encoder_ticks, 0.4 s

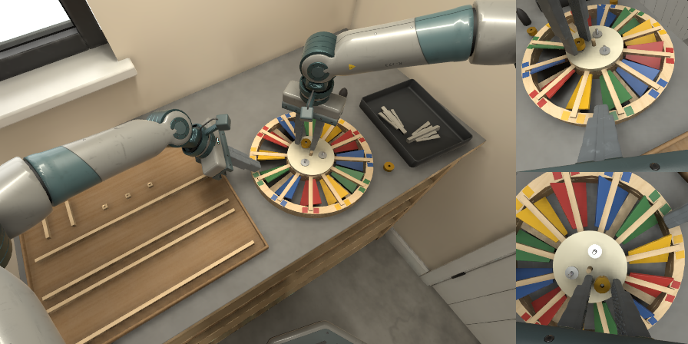R joints 106 21 -118 87 -73 70 103, 661 -105 919, 0 0 -100, 68 73 0, 32. L joints 98 33 -115 93 129 -41 124, 639 43 904, -3 -62 -79, -100 5 0, 0. Torso joints 673. Base. Camera 248 128 1549, 50 -12 -86, -28 -96 -3
3258,2283,705,3041,1220,2839,3217,32,3165,2425,734,3105,3518,1582,3462,0,673,0,0,2048

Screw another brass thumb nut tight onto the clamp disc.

3268,2284,713,3035,1230,2855,3203,32,3164,2423,731,3104,3516,1582,3463,0,673,0,0,2048
